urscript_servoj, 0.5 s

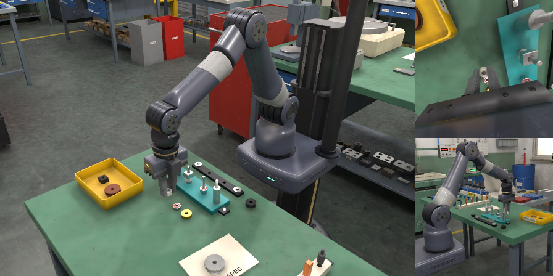R joints -2 39 75 0 65 -87, 562 22 860, 0 0 -100, -100 1 0, 18. Torso joints 397. Base. Camera 999 660 1475, -58 -64 -51, -74 67 1
servoj([-0.0415, 0.6882, 1.3166, 0.0044, 1.1306, -1.5251])
rq_move(213)
set_torso([0.397])
set_base([0.000, 0.000, 0.0000])

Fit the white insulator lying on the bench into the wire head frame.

servoj([-0.0255, 0.4390, 1.5000, 0.0044, 1.1981, -1.5408])
rq_move(254)
